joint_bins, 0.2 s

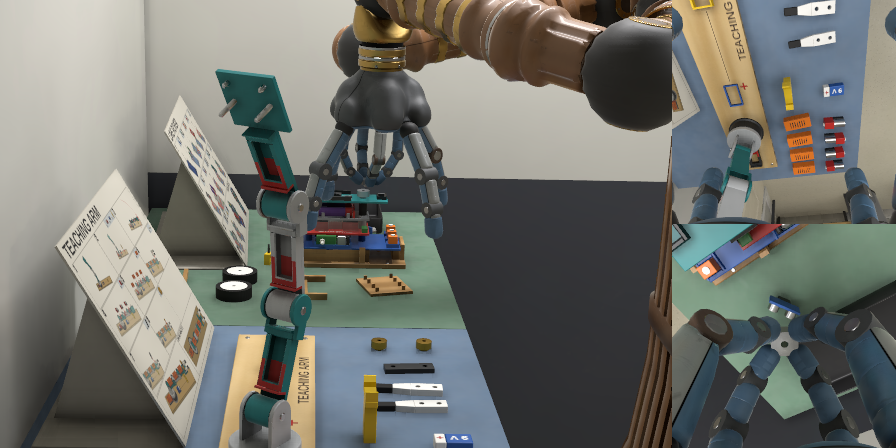R joints -29 81 99 127 -74 -90 -25, 485 -472 141, 6 2 -100, 29 -96 0, 18, tips 0 -18 179, 19 0 178, 0 20 179, -19 0 178. L joints 75 88 -81 135 95 -97 98, 480 333 287, 0 0 -100, -78 -63 0, 195, tips 0 110 179, 110 0 179, 0 -110 179, -110 0 179. Torso joints 394. Base. Camera 506 1751 652, 2 -96 -27, -100 -3 2

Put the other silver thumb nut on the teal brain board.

117 128 120 122 120 123 93 4 128 128 128 128 128 128 128 128 128 128 128 128 128 128 128 128 128 128 128 255 128 128 128 128 128 128 128 128 128 128 128 128 128 128 128 128
